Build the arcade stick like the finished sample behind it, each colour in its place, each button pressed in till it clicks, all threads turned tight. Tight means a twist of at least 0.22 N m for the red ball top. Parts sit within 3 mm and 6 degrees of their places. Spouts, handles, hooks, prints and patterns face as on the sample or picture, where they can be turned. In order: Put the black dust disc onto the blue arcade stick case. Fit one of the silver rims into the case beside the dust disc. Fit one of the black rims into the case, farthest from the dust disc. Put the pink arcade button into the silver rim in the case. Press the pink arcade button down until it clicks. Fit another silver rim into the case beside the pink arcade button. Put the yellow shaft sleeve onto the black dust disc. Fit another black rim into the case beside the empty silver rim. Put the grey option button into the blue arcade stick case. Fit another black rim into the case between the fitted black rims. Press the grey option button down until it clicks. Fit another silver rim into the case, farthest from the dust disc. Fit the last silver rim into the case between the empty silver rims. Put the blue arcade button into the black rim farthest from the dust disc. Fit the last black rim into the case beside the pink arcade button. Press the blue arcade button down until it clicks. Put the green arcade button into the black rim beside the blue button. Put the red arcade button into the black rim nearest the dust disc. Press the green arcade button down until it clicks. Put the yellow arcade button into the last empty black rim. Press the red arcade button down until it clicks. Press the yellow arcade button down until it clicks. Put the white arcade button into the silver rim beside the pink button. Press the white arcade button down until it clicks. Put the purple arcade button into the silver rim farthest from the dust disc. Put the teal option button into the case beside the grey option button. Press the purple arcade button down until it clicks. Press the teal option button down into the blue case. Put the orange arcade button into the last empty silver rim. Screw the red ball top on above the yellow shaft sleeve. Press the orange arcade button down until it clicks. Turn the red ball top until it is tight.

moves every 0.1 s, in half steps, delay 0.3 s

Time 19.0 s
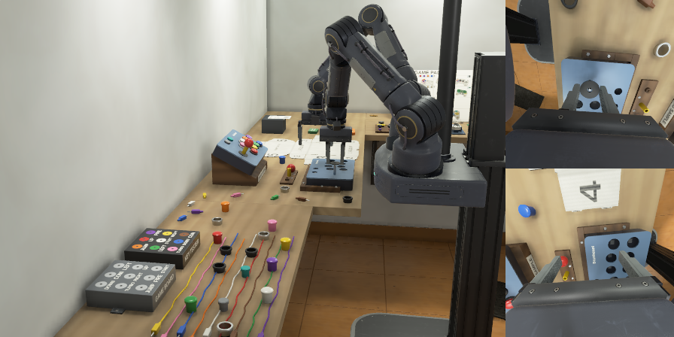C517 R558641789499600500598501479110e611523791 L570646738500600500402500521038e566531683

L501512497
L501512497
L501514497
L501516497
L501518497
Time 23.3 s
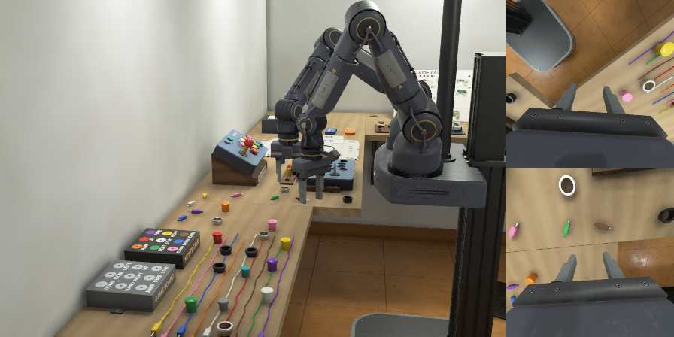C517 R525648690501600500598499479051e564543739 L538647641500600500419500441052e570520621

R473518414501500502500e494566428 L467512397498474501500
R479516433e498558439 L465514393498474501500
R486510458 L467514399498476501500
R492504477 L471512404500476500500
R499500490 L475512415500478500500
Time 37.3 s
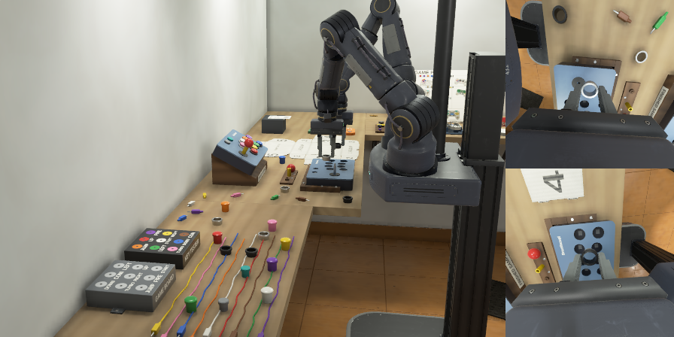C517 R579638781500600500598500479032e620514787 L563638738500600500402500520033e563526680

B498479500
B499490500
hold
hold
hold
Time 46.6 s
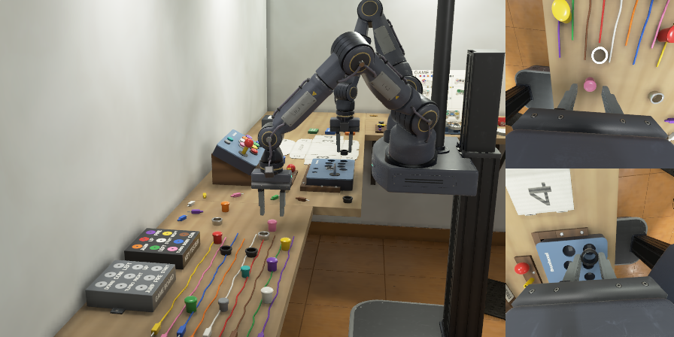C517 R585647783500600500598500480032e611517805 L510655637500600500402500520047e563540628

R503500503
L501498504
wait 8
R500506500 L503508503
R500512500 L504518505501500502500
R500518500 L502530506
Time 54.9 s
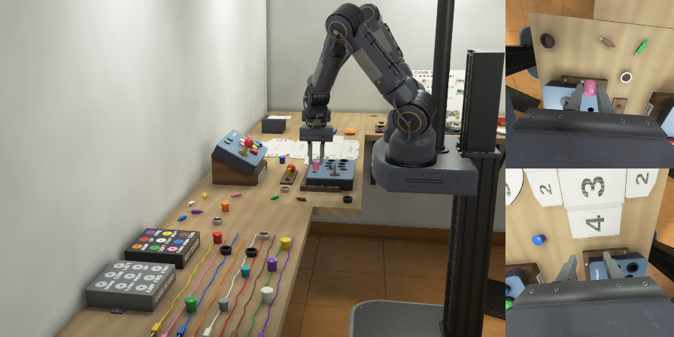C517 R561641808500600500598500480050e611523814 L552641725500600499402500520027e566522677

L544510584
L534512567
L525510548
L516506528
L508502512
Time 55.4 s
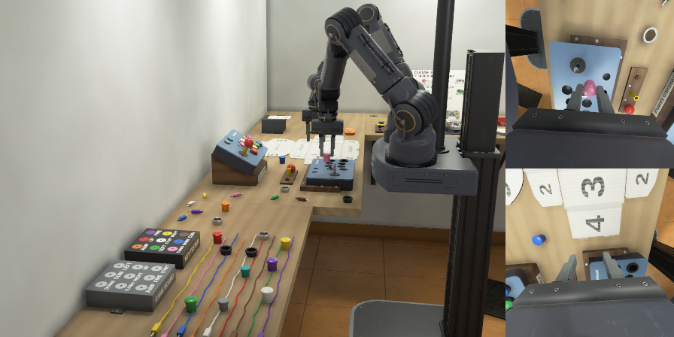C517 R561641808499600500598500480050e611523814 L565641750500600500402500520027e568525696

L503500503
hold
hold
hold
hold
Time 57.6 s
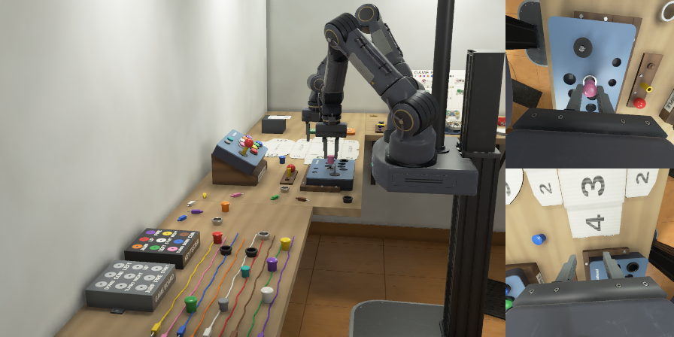C517 R561641807499600499598500480050e611523814 L569646757500600500402500520027e569529704

L501510497
L502512499
L502514499
L501514497
L501514497
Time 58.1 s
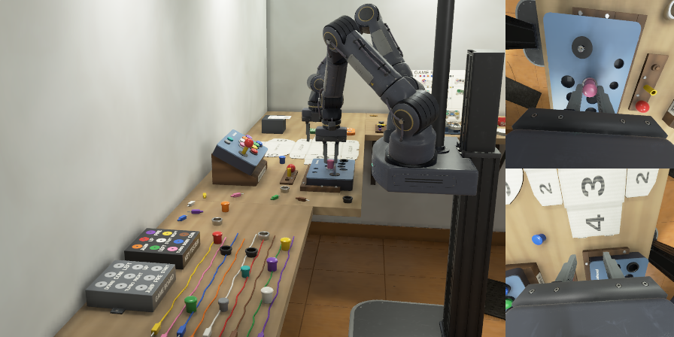C517 R561641807499600500598500480050e611523814 L569650757500600500402500520027e568531706

L501516497
L501514497
L501508497
hold
hold
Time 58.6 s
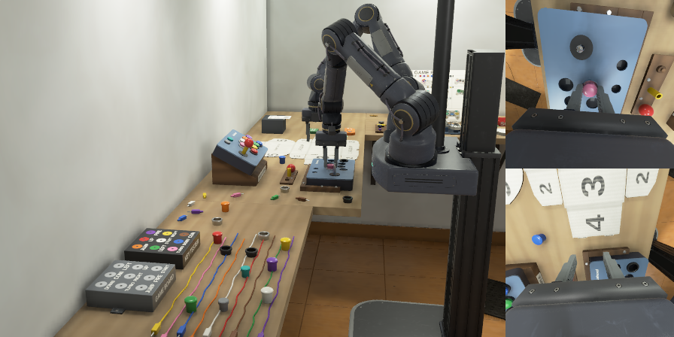C517 R561641807499600500598500480050e611523814 L569654757500600500402500520027e567533709

L501502497500500500510
L501502497500498500508
hold
hold
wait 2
L502492499
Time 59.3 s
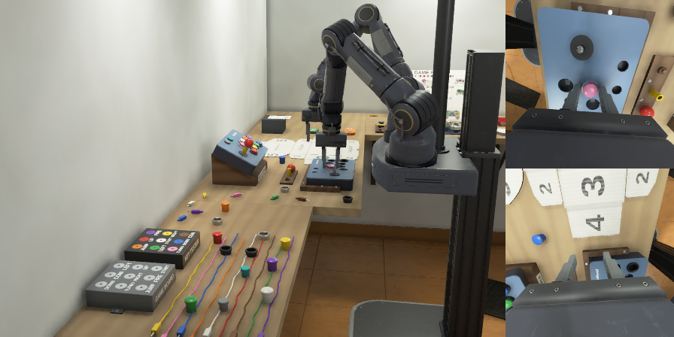C517 R561641807499600499598500480050e611523814 L569655757500600500402500520037e567534710

L502484499
L501480497
L501480496
L501486496
L501492497
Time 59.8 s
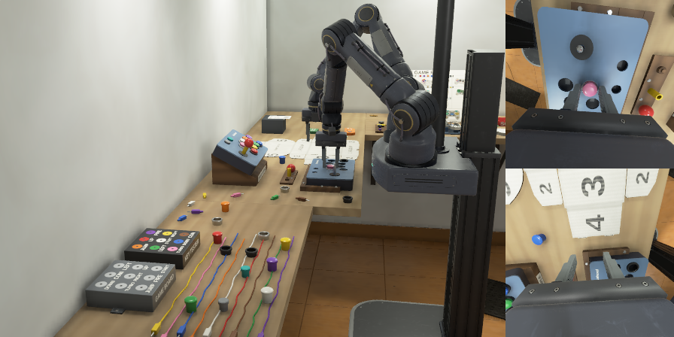C517 R561641807499600499598500480050e611523814 L569654757500600500402500520035e568533709

hold
hold
L501498497501502502466
hold
L501500497500500500500
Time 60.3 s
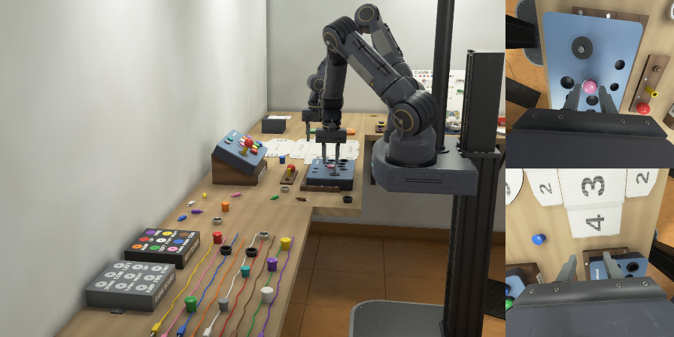C517 R561641807499600499598500480050e611523814 L569651757500600500402500520035e568531707

hold
hold
hold
hold
hold
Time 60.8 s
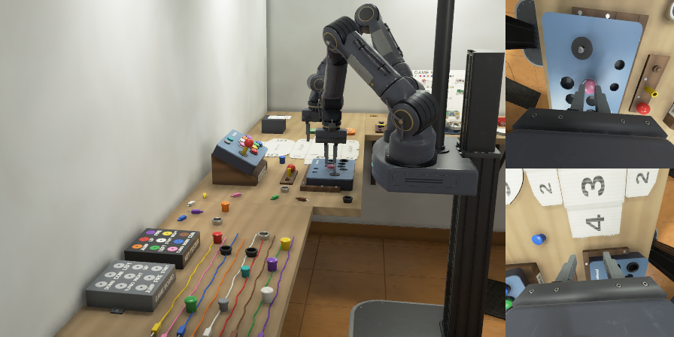C517 R561641807500600499598500480050e611523814 L569651757500600500402500520011e568531707

L502504499
L502512499
L501520497
L501526497
L501530497
hold
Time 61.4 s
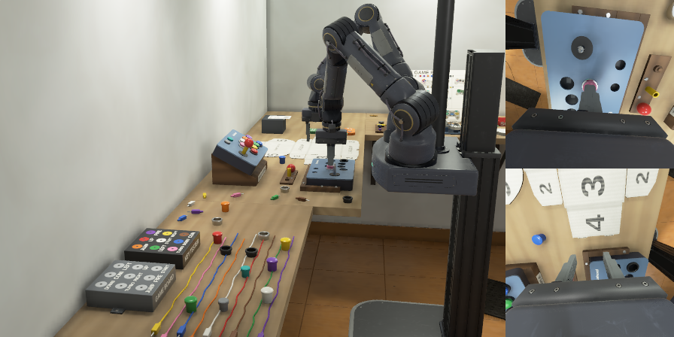C517 R561641807499600500598500480050e611523814 L569652757500600500402500520000e568532708

hold
hold
hold
R494498489500502500482 L501516497
R483500476501502497500 L501500496
R467502454 L494478489
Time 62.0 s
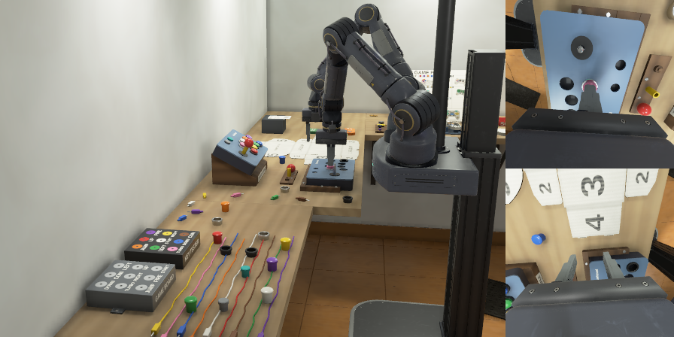C517 R561641807499600500598500480050e611523814 L569652757499600500402500520000e568532708

R454504435 L485458482500500500540
R447508421 L467460460501500502540
R442516416 L450476441503500501540
R438522411 L434490425500500500540
R441526415 L426494422500500500540
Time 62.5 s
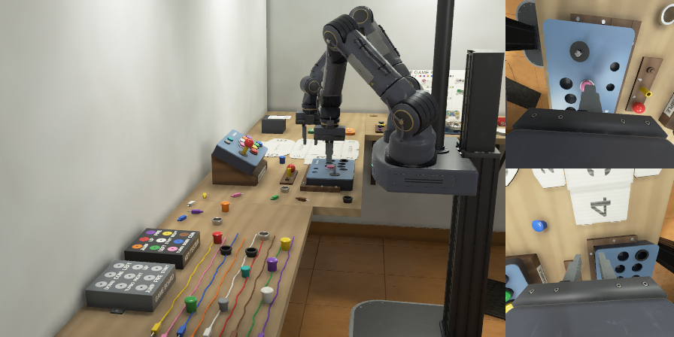C517 R553642797501600500598499479032e604525812 L566647755500600500402500520000e568530704

R445528420 L423496419500500500536
R449528427 L425496416
R459524442 L425498416
R470518457 L423498417
R483510476 L423500419
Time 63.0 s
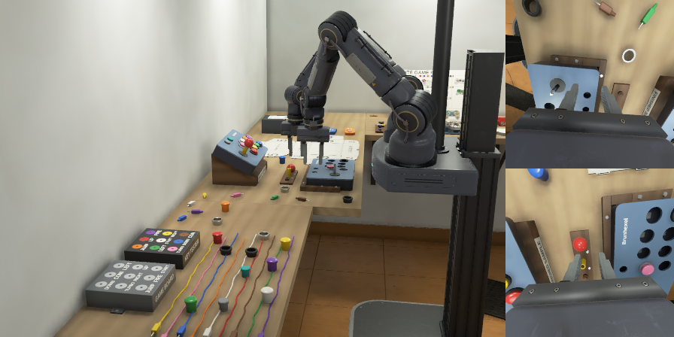C517 R537649776501600500598499479032e586532802 L548645736500600500402500520050e562527687

R494504487 L423500419
L425502418
L425504416
L423504419
L424506420
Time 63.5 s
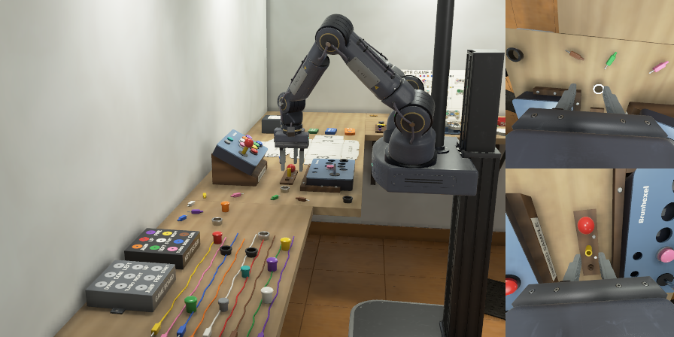C517 R531653768501600500598499479032e578537796 L528645714500600500402500520051e558529670

L423508419e479534452
L426510420e478536455
L425510418
L426510420
L426512420
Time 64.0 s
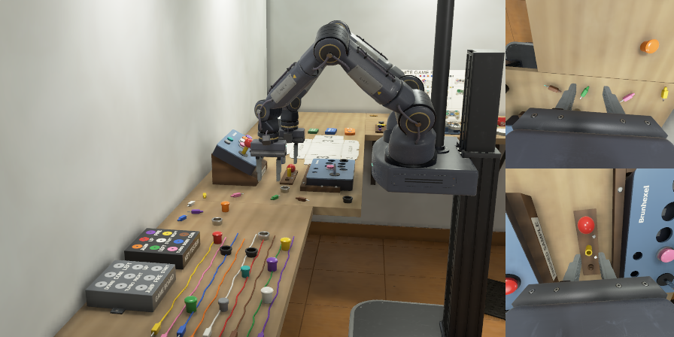C517 R531652768501600500598499479032e578537796 L508647693500600500402500520051e554535656

L423514419
L423514419
L425514422
L428516425
L434516430
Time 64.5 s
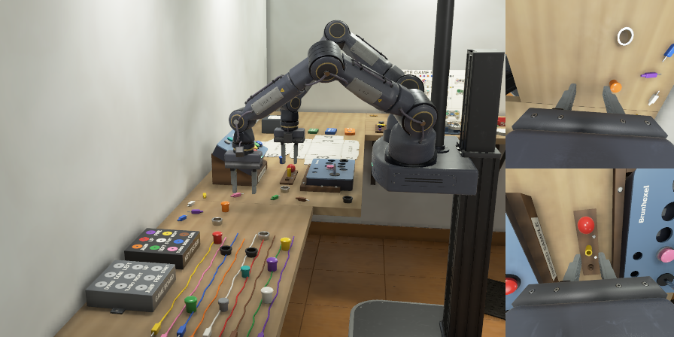C517 R531652768501600500598499479032e577537796 L488650672500600500402500520051e549546647

L448512442
L462508458
L480504477
L490500491
L497498497
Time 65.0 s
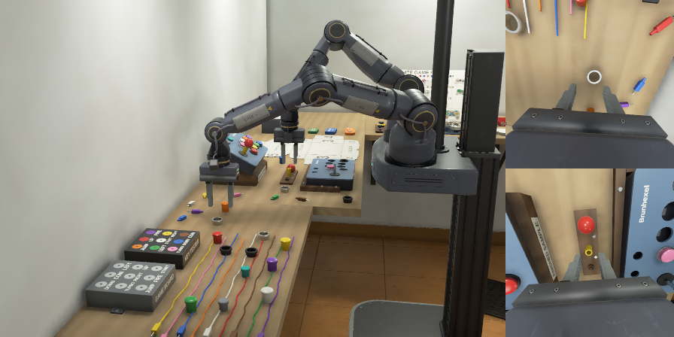C517 R531652768501600500598499479032e577537796 L471654654500600501402500520051e542562644

hold
R501500502
hold
hold
hold
L503498503
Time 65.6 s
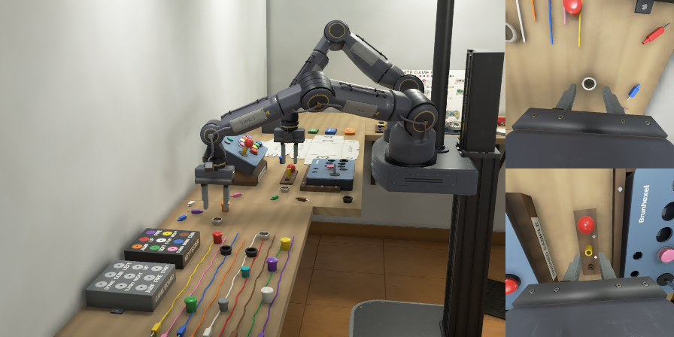C517 R531653768501600500598499479032e577537796 L468655652500600500402500520051e541566644

R503500503 L504496505
hold
hold
R503498501
hold
R503504501 L503504501
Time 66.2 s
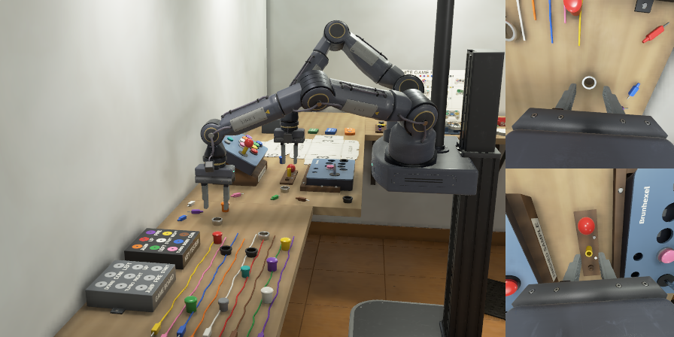C517 R531653768501600500598499479032e577537796 L468655652500600500402500520051e541566644

R500514500499498503500 L503516503
R500526500 L503530503
R501536502 L503542503
R503536501 L505540502
R503524501 L503526503
R502512499 L503512503
L503502501
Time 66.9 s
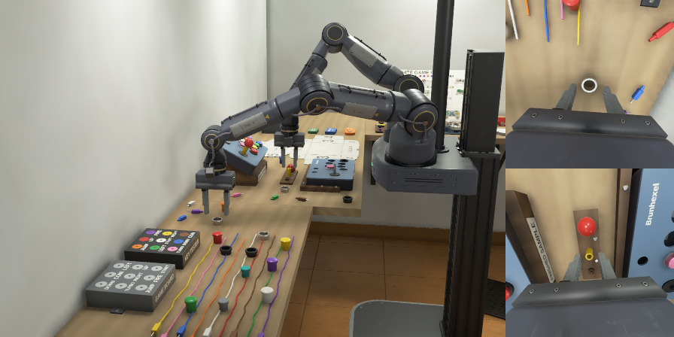C517 R531658768500600500598500480032e575540796 L469661653500600500402500520051e540569645

hold
R503498501500500500479 L502498499500500500460
L503498501500500500460
L503498501500500500460
L503498501500500500460
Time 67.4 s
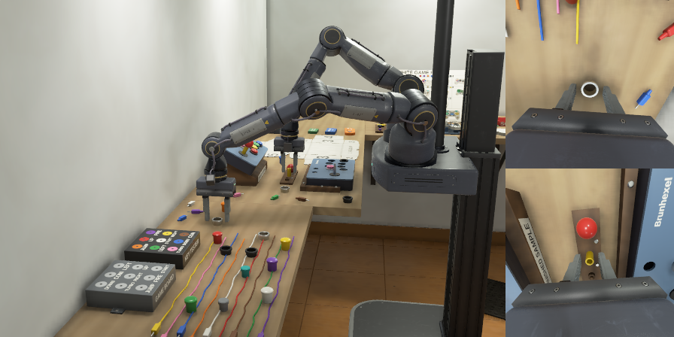C517 R531661768500600500598500480032e573542795 L469665653500600500402500520051e540572645

L503498501500500500490
L503498501500500500490
R503498501500500500496 L503496501500500500490
hold
L503498501
R502500499
hold
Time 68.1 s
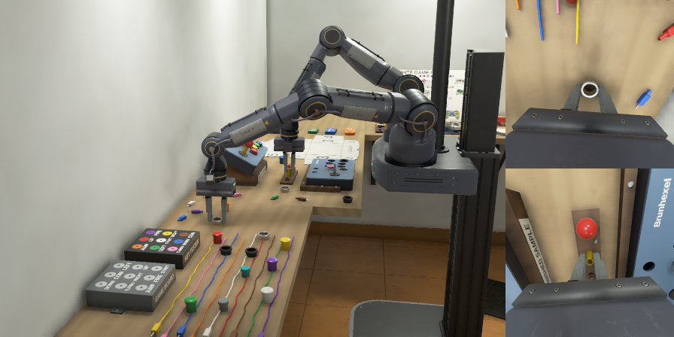C517 R531661768500600500598500480014e574542796 L469665653500600500402500520033e540572645

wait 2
R503484501 L503484501
R506468504 L505468502
R517448513 L511450509
R534440524 L522444522
R557444544 L539452546
R575456557 L556468565
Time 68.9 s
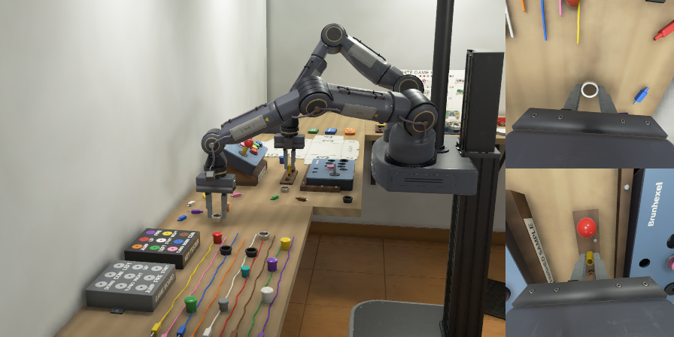C517 R532657768500600500598500480014e575540796 L469661653500600500402500520033e540570645

R587464567 L570478580
R589468569 L576480586
R589472569 L579482587e520448521
R589472567 L576484586e519456525
R591474568 L577484588e517458532
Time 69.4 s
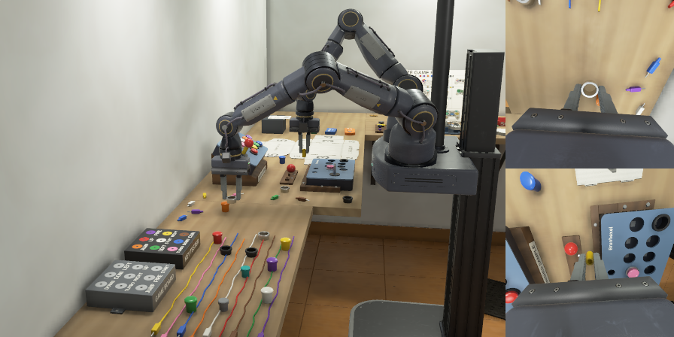C517 R549645782499600500598501480014e592527804 L482651668500600500402500520033e545553646

R592478570 L579484587e515460537
R587484567 L576486586e513466538
R583486562 L577488590
R568490549 L576490586
R551494537 L579490587
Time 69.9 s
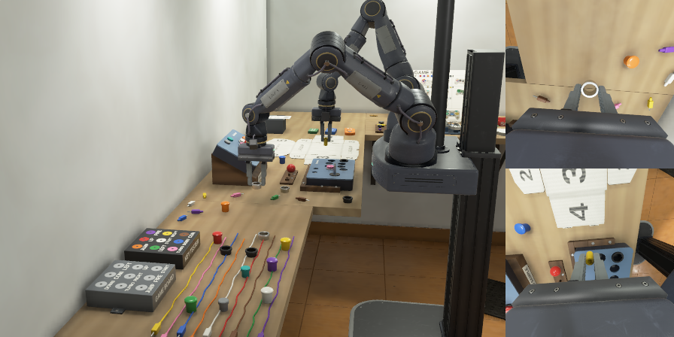C517 R572639799499600500598500480014e615518810 L502648691500600500402500520033e550540653

R529498522 L576492586
R514498510 L576494586
L576496586
R504498499 L576496586
R502498499 L579496587
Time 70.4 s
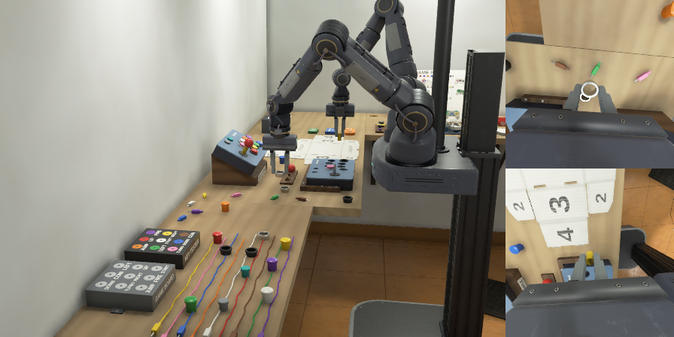C517 R585637810500600500598500480014e629514809 L521645714500600500402500520033e554533666

L579496587
L578498585
L579498587
L578500585
L575498584
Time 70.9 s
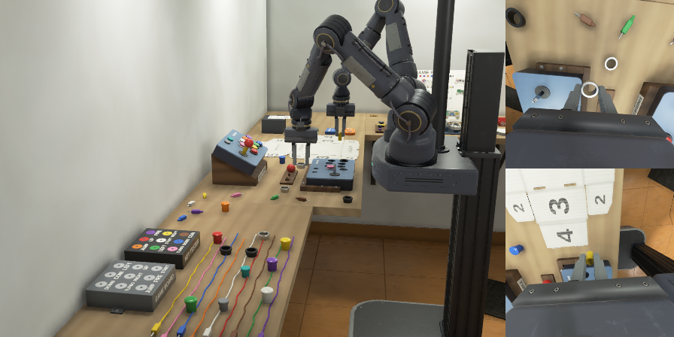C517 R585637810500600500598500480014e630513809 L541645736500600500402500520033e558530683

L573500583
L568502576
L558506563
L543508544
L526506525
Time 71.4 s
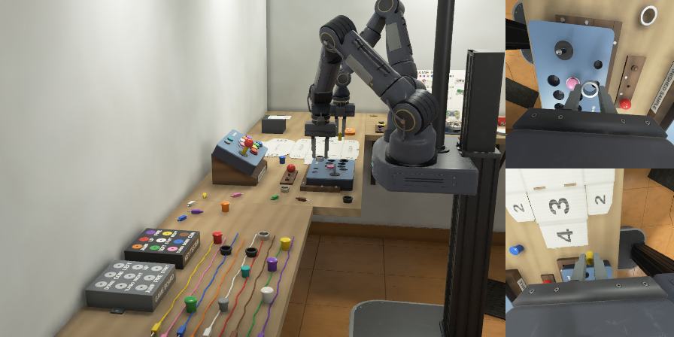C517 R585637810500600500598500480014e630514809 L561645759500600500402500520033e565531702

L512502511
hold
L502498499
hold
hold
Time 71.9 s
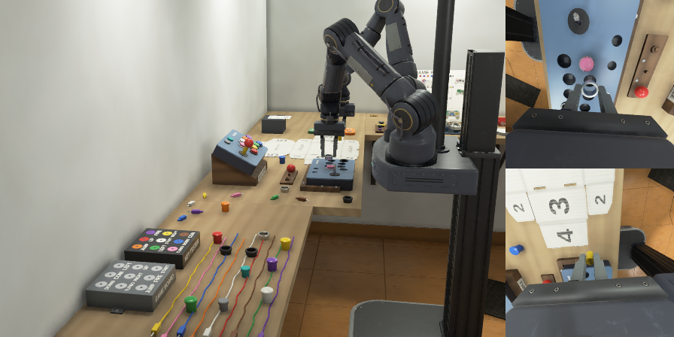C517 R585637810500600500598500480014e629514809 L568647768500600500402500520033e569533711

hold
hold
R501498496 L501500496
hold
R502498495 L501500496
hold
R501498497
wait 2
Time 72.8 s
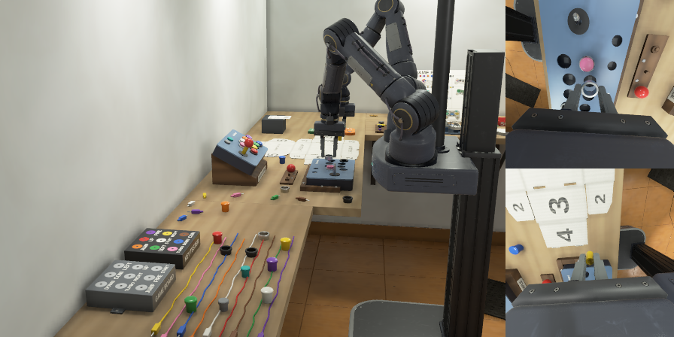C517 R585637810500600500598500480014e629513809 L568647767500600500402500520033e569533711

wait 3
L501504497
L501512497
L501518497
L501522497
L501520497
L501514497
L501512497
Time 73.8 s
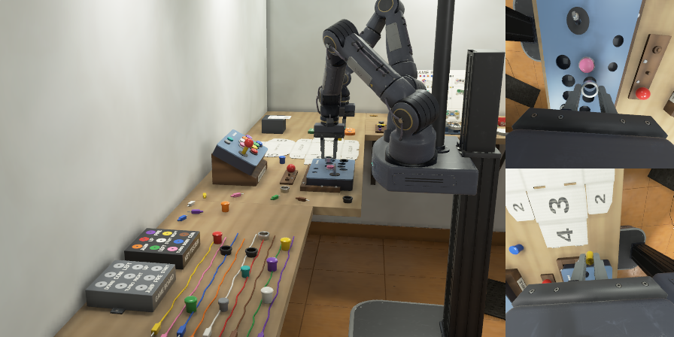C517 R585637810500600500598500480014e629513809 L568649767500600500402500520033e569534712

L502512499
L502512499
L502512499
L501516497
L501520497
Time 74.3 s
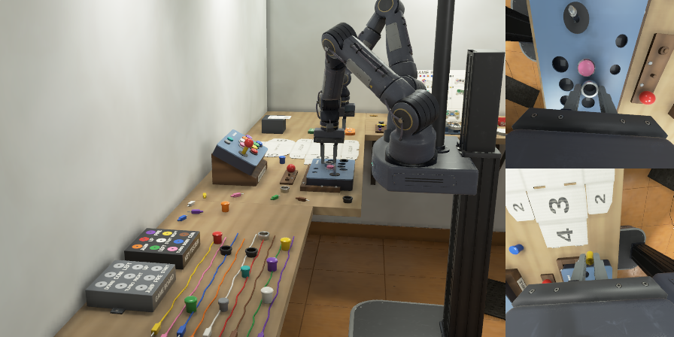C517 R585637810500600500598500480014e629513809 L568654767500600500402500520033e568537714

hold
hold
hold
L501508496498500501510
L501508496498500501505
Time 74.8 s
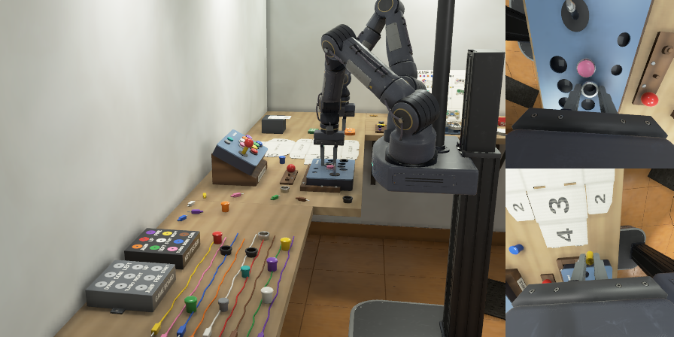C517 R585637810500600500598500480014e629514809 L568656767500600500402500520033e568538716

hold
L503506497
hold
L507498496
L505490496
L502484495
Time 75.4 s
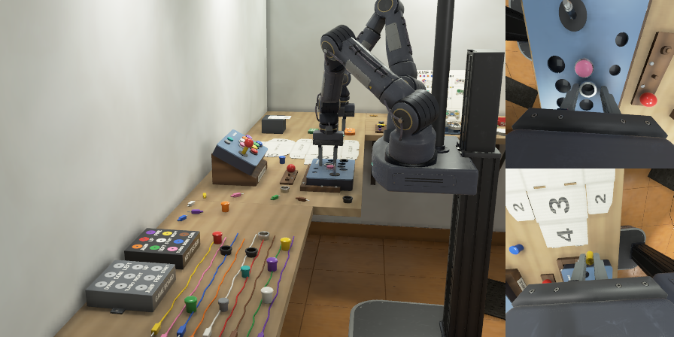C517 R585637810500600500598500480014e629514809 L568656768500600500402500520039e568538716

L501484496
hold
hold
L500498500502500499478
hold
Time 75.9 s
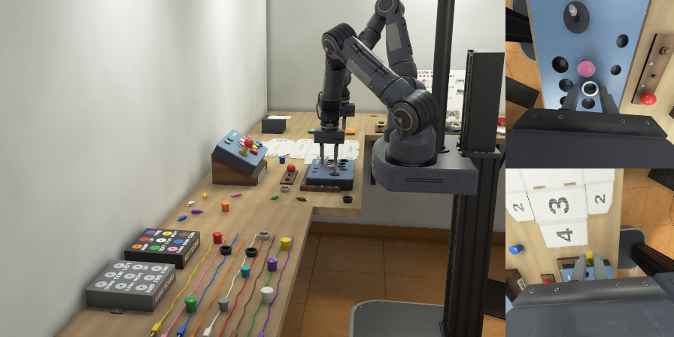C517 R585637810500600500598500480014e630513809 L568654767500600499402500520038e568537715

L501498497
hold
hold
hold
hold
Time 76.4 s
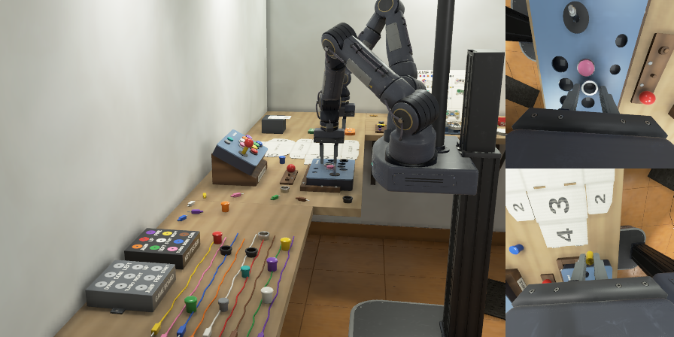C517 R585637810500600500598500480014e629513809 L568653767500600500402500520038e568537714

L501508497
L501520497
L501526497
L501528497
L501530497
